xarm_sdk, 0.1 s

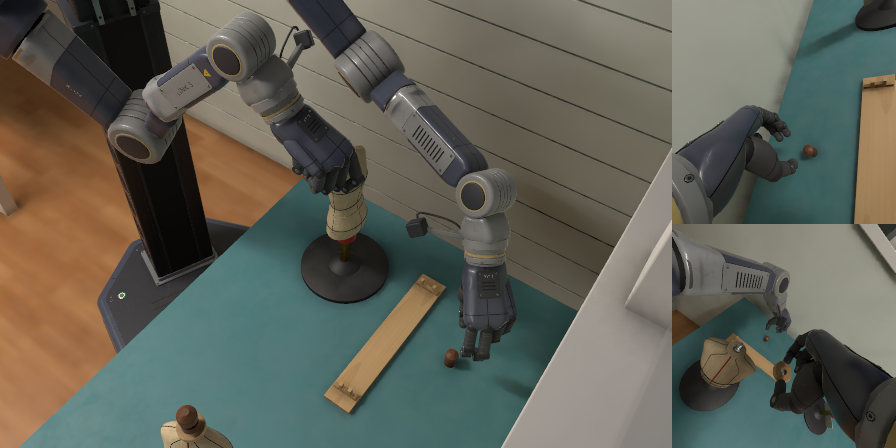R 479 130 295, 0 0 -100, 87 49 1, 17, tips 17 22 107, 18 64 108, 6 44 65, -10 42 58, -22 41 52. L 697 258 87, 0 -1 -100, -89 45 0, 36, tips 15 -21 125, 24 -72 125, 6 -72 125, -10 -40 66, -21 -40 60. Base. Camera 1048 -194 989, -55 33 -77, 51 86 1
right.set_servo_cartesian([478.5, 130.0, 294.9, 179.7, -0.2, 119.3])
right.set_gripper_position(148)
right.move_thumb(16.8, 22.5, 106.6)
right.move_index(18.0, 64.0, 108.3)
right.move_middle(6.2, 44.4, 64.6)
right.move_ring(-10.3, 41.7, 57.6)
right.move_little(-21.6, 41.2, 52.0)
left.set_servo_cartesian([697.4, 257.7, 86.7, -179.9, -0.4, -116.6])
left.set_gripper_position(319)
left.move_thumb(14.9, -21.3, 124.6)
left.move_index(23.7, -72.0, 125.3)
left.move_middle(6.2, -72.5, 125.2)
left.move_ring(-10.0, -40.1, 66.3)
left.move_little(-21.4, -39.5, 59.9)
base.move(0.0, 0.0, 0.0)

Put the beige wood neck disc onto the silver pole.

right.set_servo_cartesian([462.7, 151.6, 323.7, 179.9, -0.2, 119.6])
right.set_gripper_position(11)
right.move_thumb(16.7, 24.3, 105.5)
right.move_index(18.8, 58.9, 106.4)
right.move_ring(-10.5, 41.9, 57.4)
right.move_little(-21.1, 40.7, 52.7)
left.set_gripper_position(322)
left.move_index(23.7, -71.9, 125.3)
left.move_ring(-10.0, -39.9, 66.6)
left.move_little(-21.2, -39.5, 60.0)
base.move(-0.1, 0.1, 0.0)
